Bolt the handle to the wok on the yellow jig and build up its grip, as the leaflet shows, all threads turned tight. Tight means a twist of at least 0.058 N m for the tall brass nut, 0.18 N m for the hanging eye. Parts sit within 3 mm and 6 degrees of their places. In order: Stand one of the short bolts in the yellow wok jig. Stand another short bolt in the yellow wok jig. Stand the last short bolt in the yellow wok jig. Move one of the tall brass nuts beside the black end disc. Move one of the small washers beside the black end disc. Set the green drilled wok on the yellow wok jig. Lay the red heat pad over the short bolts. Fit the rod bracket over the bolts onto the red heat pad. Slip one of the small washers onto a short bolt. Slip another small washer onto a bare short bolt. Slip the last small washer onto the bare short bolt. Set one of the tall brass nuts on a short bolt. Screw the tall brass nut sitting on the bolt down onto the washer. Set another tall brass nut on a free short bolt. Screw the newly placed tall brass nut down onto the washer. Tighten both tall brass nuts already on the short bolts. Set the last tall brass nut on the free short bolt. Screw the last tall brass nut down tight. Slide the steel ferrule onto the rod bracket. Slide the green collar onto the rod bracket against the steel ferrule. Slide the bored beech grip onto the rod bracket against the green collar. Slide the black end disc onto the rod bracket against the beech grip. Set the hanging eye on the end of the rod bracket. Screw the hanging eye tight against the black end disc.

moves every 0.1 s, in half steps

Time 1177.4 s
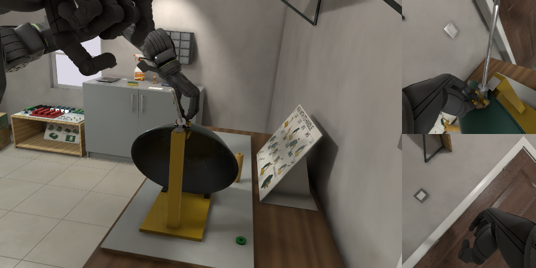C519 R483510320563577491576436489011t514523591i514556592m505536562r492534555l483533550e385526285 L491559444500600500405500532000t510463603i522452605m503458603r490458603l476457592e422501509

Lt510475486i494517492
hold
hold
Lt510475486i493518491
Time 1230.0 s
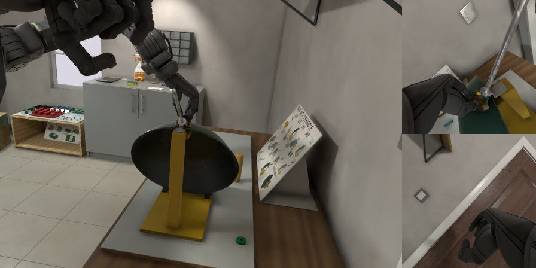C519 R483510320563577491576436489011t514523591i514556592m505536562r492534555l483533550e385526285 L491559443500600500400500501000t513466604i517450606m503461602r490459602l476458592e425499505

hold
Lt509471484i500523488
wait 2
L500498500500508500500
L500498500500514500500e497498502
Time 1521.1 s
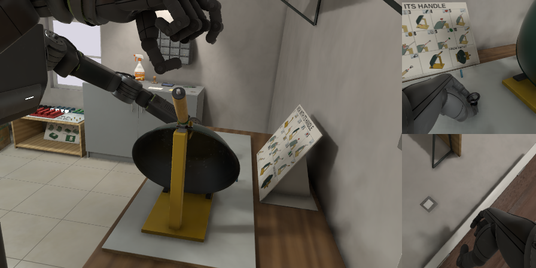C519 R498510342563577491576436489023t513515591i514564591m505536562r491533556l482533550e406539311 L516631508492582443401500514004t513473604i513450606m505463557r492466551l482467546e432560531

L497496499
L497490499
L497482499
L497476499
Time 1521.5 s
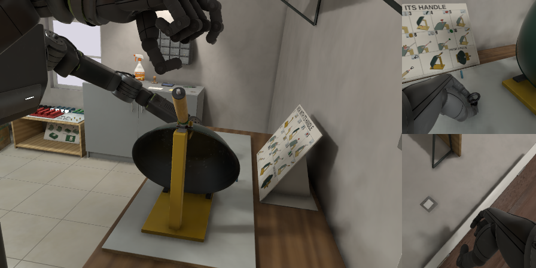C519 R498510342563577491576436489023t513515591i514564591m505536562r491533556l482533550e406539311 L516630508492582444401500514004t513473604i513450606m505463556r492465551l482466546e431560532

L499474498
L497474499
L499476498
L497482499
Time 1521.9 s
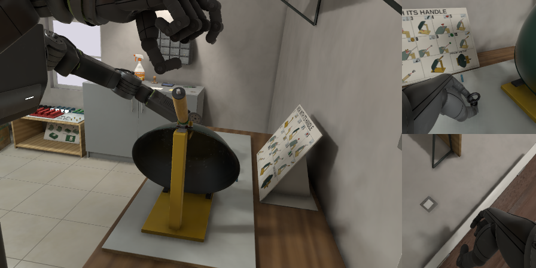C519 R498510342563577491576436489023t513515591i514564591m505536562r491533556l482533550e406539311 L516626507492582444401500514004t513473604i513450606m505463556r492465551l482466546e430557535

hold
hold
hold
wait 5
L499488498
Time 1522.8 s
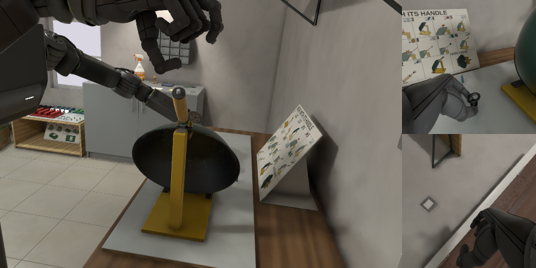C519 R498510342563577491576436489023t513515591i514564591m505536562r491533556l482533550e406539311 L516625508492582443401500514004t513473604i513450606m505463556r492465551l482466546e430556535

L497480499
L497480499t502495499m500500501
hold
hold
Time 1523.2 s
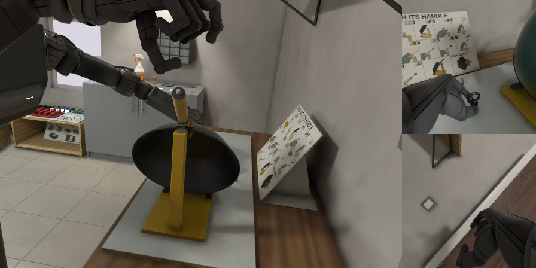C519 R498510342563577491576436489023t513515591i514564591m505536562r491533556l482533550e406539311 L516623508492582444401500514004t514474605i513450606m506463557r492465551l482466546e429555537

hold
hold
B503497500
B512489500
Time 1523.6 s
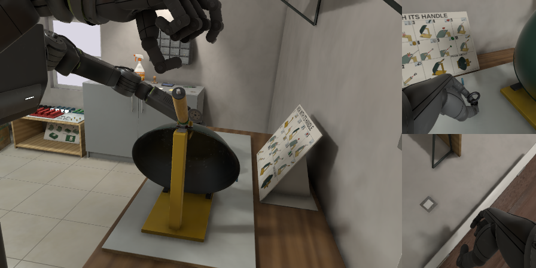C519 R498510342563577491576436489023t513515591i514564591m505536562r491533556l482533550e406539311 L516622507492582443401500514004t514474605i513450606m506463557r492465551l482466546e430555536

B523479499
B530473499
B529474499
B521481499
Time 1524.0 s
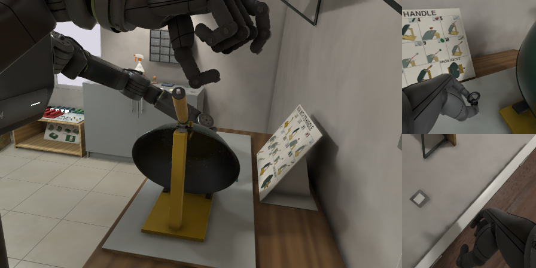C519 R510512327563577491576437489023t513515591i514564591m505536562r491533556l482533550e415539300 L528623493492582444401500514004t514474605i513450606m506463557r492465551l482466546e440555524

hold
hold
hold
hold
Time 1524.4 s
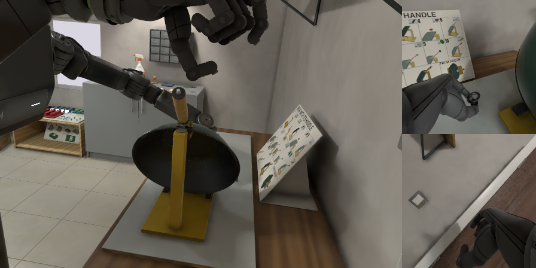C519 R508509329564576490576435489023t513515591i514564591m505536562r491533556l482533550e417538297 L526622494493582443401501514004t514474605i513450606m506463557r492465551l482466546e441555523

Lt499495498
hold
hold
hold
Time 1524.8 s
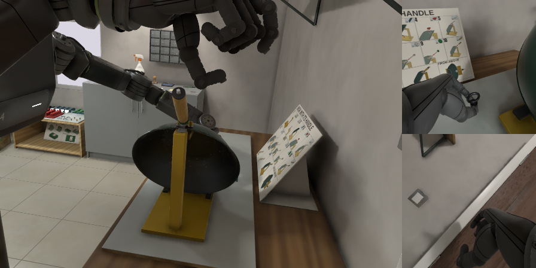C519 R510511327563577491576436489023t513515591i514564591m505536562r491533556l482533550e417539297 L528623493492582444401500514004t513474604i513450606m506463557r492465551l482466546e441555522

hold
hold
hold
hold
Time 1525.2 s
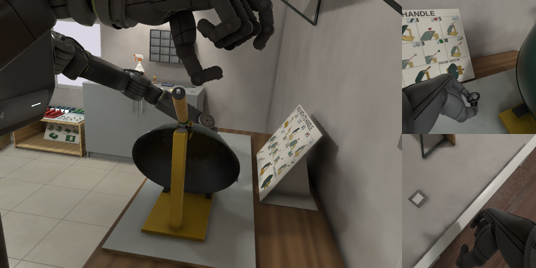C519 R509510328563577491576436489023t513515591i514564591m505536562r491533556l482533550e417539297 L527623493492582443401500514004t513474604i513450606m506463557r492465551l482466546e441555522

L494478492502500499500
L487456484503500498500
L481424474506500498500
L477398465508500497500t502494499i501507498m500500499
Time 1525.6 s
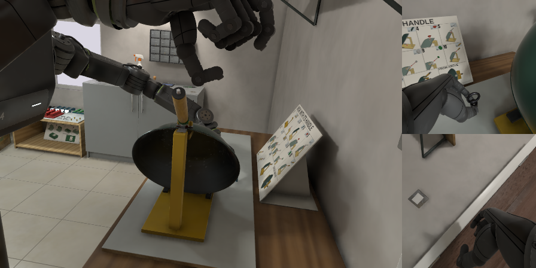C519 R509510328563577491576436489023t513515591i514564591m505536562r491533556l482533550e417539297 L526615490493584446401501514004t513474604i513450606m506463557r492465551l482466546e439550526

L473380456509502499500t502493499i501508498r499500499
L471372452509502499500t501491498i501509497m500500498l500500499
L470368451509502499500t500490498i501509497m500500498r500499498
L470366451509500496500t500489497i501510496m500500498l500500498
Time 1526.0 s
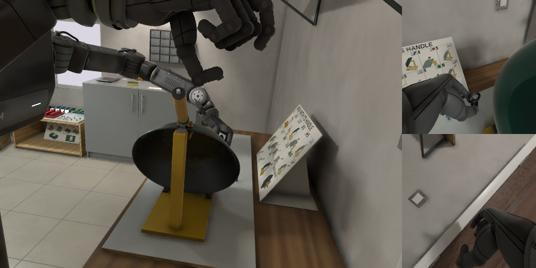C519 R509510328563577491576436489023t513515591i514564591m505536562r491533556l482533550e417539297 L521594483494587451401501515004t514473605i513451606m506463555r492465549l482466545e434537533

L468366452509500496500i502510496m500499498r500499498l500499498e479446519
L470366451511502498500
L470366451511502498500
L471366452511502498500
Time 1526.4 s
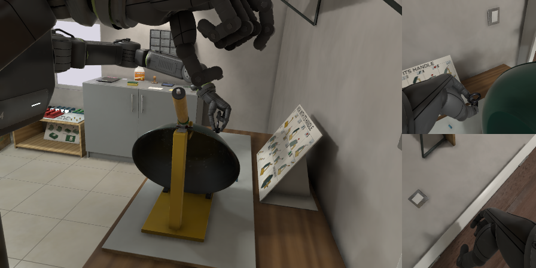C519 R509510328563577491576436489023t513515591i514564591m505536562r491533556l482533550e417539297 L516572475495590456401502515004t513473605i514451605m506462554r492464548l482465543e431529536

L470368451511500498500
L468370449511500498500
L465376440512498497500
L461382427514496496500e537458476
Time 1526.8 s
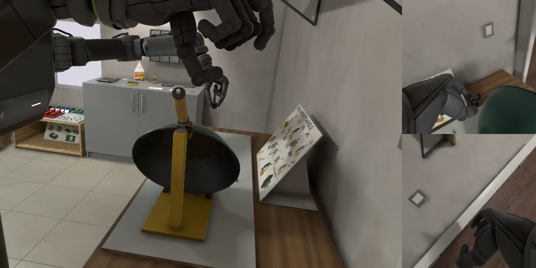C519 R509510328563577491576436489023t513515591i514564591m505536562r491533556l482533550e417539297 L512553467497592461401503515004t513473605i514451605m506462554r492464548l482465543e432524535

L458396412517494496500e550456467
L455406400518490495500e561448455
L452416392518488495500e566438444
L450420389519486492500t502489496m500500499r500499499e564416431
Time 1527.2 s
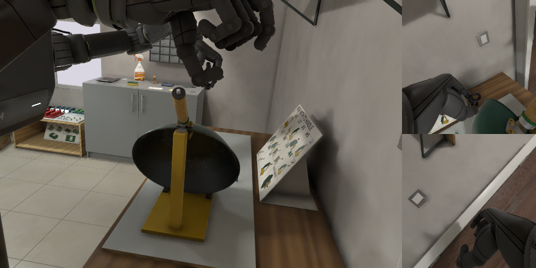C519 R509510328563577491576436489023t513515591i514564591m505536562r491533556l482533550e417539297 L505536452501596471401504510004t513473605i514451605m506462554r492464548l482465543e441516529

L451422386519488492500e556390417
L451424386522486493500e543368402
L449432383523486492500e526354384
L451442379526486492500e507346363
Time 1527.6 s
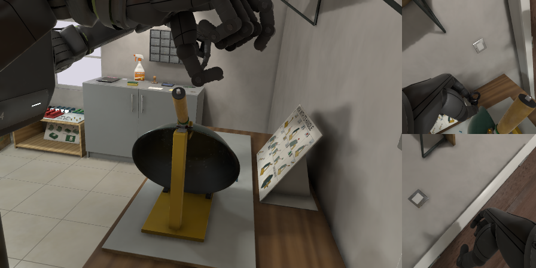C519 R509510328563577490576436489023t513515591i514564591m505536562r491533556l482533550e417539297 L496523430508599485400509502004t514473604i514451605m506462553r492463547l482465543e449495513

L454468372531486492500e492348337
L457494370537484490500e479360312
L462522374538486489500e466384297
L469538388537486487500e455414299
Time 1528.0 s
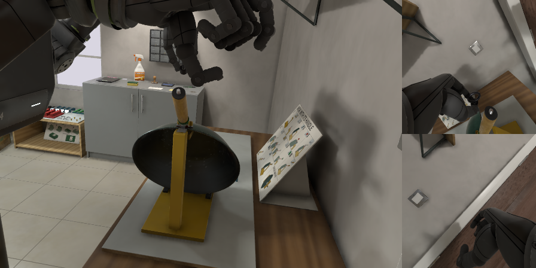C519 R509510327563577491576436489023t513515591i514564591m505536562r491533556l482533550e417539297 L491521412513599504401513496004t514473604i514451605m506462553r492463547l482465543e446471484

L478544431528490491500e455446350
L488542474517494493500e465470411
L495528503e480486463
Lt500491498i501509498
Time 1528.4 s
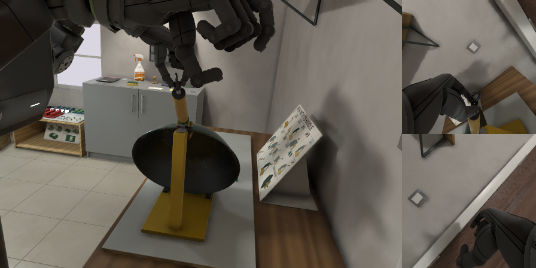C519 R509510327563577491576436489023t513515591i514564591m505536562r491533556l482533550e417539297 L488529404517597518402519493004t514473604i514451605m506462553r492463547l482465543e440464464

L498504508t499494499i500505499m500500501r500501501
Lt499496499i500505499m500501502r500501502l501501501
Lt500496499m500501503l501501502
Lr500501502
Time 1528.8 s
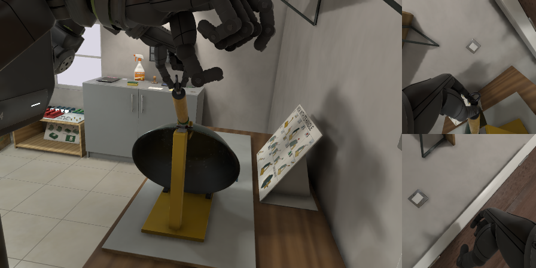C519 R509510327563577491576436489023t513515591i514564591m505536562r491533556l482533550e417539297 L488529404517597518402518493004t513473605i513450606m506463554r492464548l482466544e439463464

Lm500500502l500500502
hold
hold
hold
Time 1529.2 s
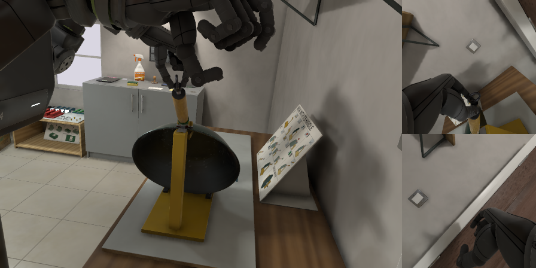C519 R509510327563577491576436489023t513515591i514564591m505536562r491533556l482533550e417539297 L488529404517597518402518493004t513473605i513450606m506463556r492465550l482466546e439463464

hold
hold
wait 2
L497500507
hold
